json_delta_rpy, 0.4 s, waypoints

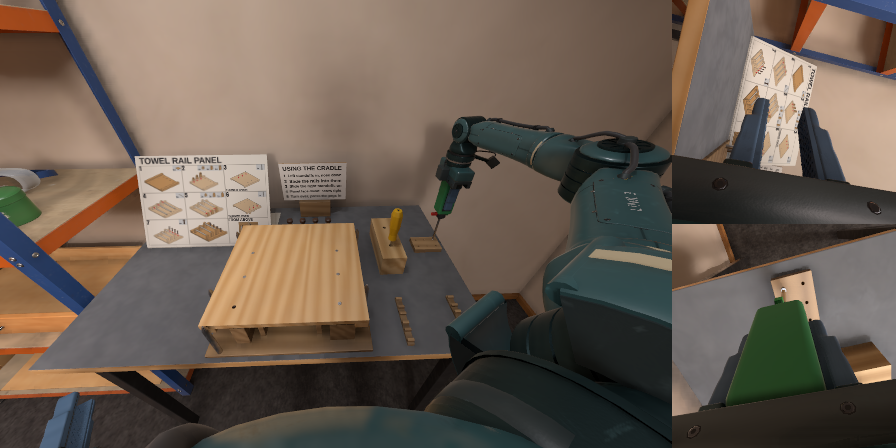R 423 -636 171, -1 0 -100, -86 51 1, 42. L 395 236 111, 100 -2 -2, 2 1 100, 26. Base. Head -32 38. Camera 102 -45 542, 67 -42 -62, -53 -85 0

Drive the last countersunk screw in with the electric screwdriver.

{"right": {"position": {"x": 0.7, "y": -0.4, "z": 30.4}, "rotation": {"roll": 0.2, "pitch": -0.1, "yaw": 2.4}, "grip": 0.29}, "left": {"position": {"x": 0.2, "y": -0.2, "z": 0.1}}, "base": {"forward": -0.1, "left": 0.0, "turn_left": 0.0}}
